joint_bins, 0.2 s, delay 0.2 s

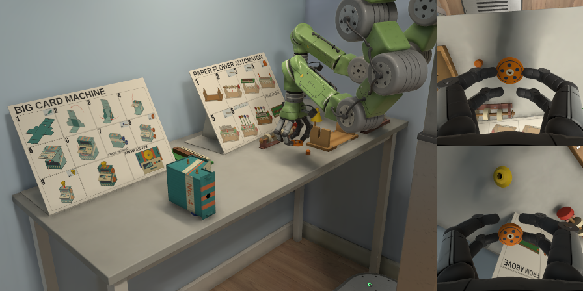R joints 2 18 38 58 61 -150 -71, 590 -216 912, 1 -1 -100, -65 76 -1, 28, tips 18 -23 130, 18 21 129, -18 27 130, -18 -27 130. L joints -17 -46 73 81 54 -141 -23, 360 116 861, 0 1 -100, 7 100 1, 38, tips 19 26 131, 18 -28 131, -18 -18 129, -18 19 129. Torso joints 711. Base. Camera -526 1270 1426, 69 -63 -37, -68 -73 -3

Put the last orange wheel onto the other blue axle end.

128 128 128 129 128 128 128 56 128 128 128 128 128 128 128 128 128 128 128 128 128 128 128 127 128 128 128 46 128 128 128 128 128 128 128 128 128 128 128 128 128 128 128 128
